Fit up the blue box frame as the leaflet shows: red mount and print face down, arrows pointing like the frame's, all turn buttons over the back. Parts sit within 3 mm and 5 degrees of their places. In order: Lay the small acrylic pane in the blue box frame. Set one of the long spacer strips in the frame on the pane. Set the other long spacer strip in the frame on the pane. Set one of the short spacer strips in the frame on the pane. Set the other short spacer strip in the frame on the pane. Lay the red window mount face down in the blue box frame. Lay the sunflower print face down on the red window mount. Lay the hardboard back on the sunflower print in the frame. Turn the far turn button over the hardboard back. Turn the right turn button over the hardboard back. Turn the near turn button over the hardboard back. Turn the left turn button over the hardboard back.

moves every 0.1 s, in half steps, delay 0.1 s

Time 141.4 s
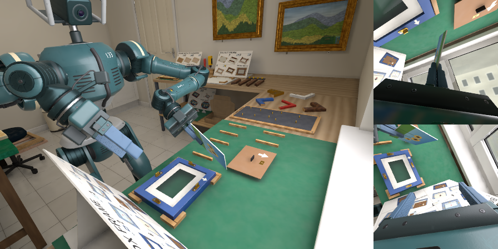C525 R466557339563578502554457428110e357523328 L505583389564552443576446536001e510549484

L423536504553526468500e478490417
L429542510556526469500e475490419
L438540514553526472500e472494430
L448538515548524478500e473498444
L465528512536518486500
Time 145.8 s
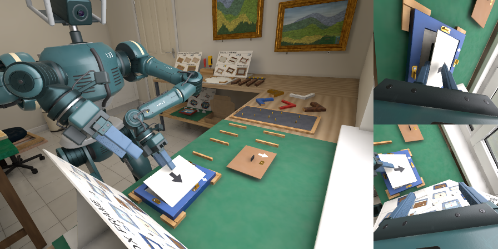C525 R466557339563578502554457428110e357523328 L476611394552582474564443448030e501551459

hold
L495500503
L469486526
L443476546
L458482535
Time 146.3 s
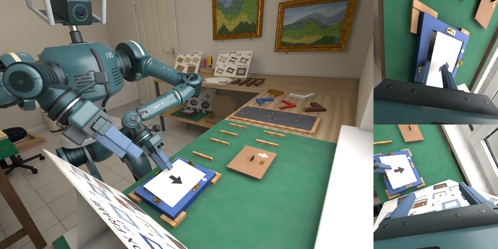C525 R466557339563578502554457428110e357523328 L474612396552581474564443449030e500552459

hold
hold
hold
hold
hold
hold
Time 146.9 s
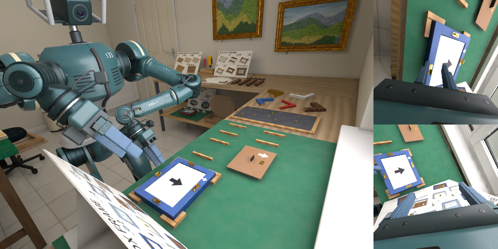C525 R466557339563578502554457428110e357523328 L467609402552581474564443449030e499553458

L498482501
L500462500501500502500
L512452500504506507500e519464512
L529452501513512513504
L551460504523522523500
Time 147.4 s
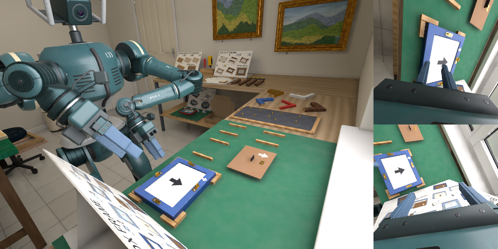C525 R466557339563578502554457428110e357523328 L469601402548584475564447445030e501549459

L570468507530530531504
L577474512529534532500
L575480513525536529503
L579490515522540524500
L580500517519542519503
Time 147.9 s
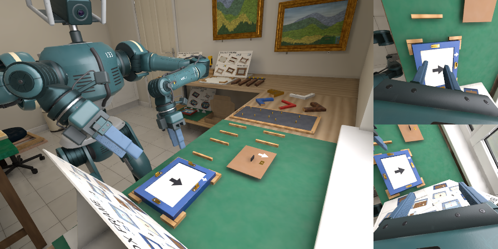C525 R466557339563578502554457428110e357523328 L486594404520597487556478420038e511538477

L583512522516546511500
L585522526509552504504
L593530530501558490500
L597534530494562478503
L596530528490560468500
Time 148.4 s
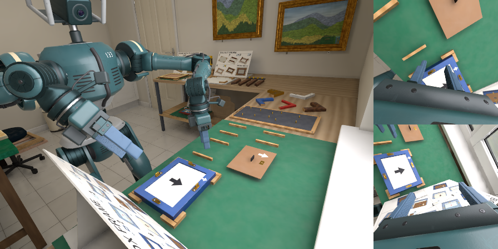C525 R466557339563578502554457428110e357522328 L513599412512599491509490401048e513536489

L597524526487558459500
L590516521486554450500
L583506518487548447500
L574500514490544448500
L560496511490536452500
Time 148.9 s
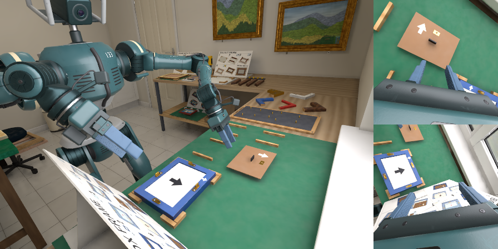C525 R466557339563578502554457428110e357523328 L538603418542585468454490412048e512538507

L542496507493526462500
L526496505496516474500
L513498502497508488500
hold
hold
